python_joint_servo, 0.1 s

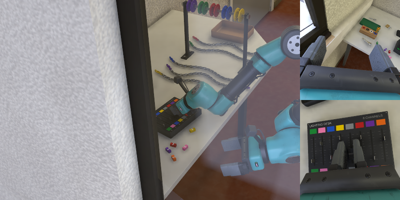R joints -10 76 67 -104 36 -68, 914 -59 58, 70 -24 -67, -32 -95 0, 17. L joints 8 20 130 12 -52 154, 589 407 286, 94 22 -26, 23 -97 0, 94. Camera 344 1429 1261, 34 -74 -58, -93 -36 -8
right.servo_j([-0.178, 1.318, 1.161, -1.823, 0.633, -1.190])
right.gripper.move(0.017)
left.servo_j([0.140, 0.353, 2.275, 0.205, -0.899, 2.695])
left.gripper.move(0.094)

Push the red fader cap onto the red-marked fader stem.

right.servo_j([-0.181, 1.296, 1.180, -1.836, 0.626, -1.179])
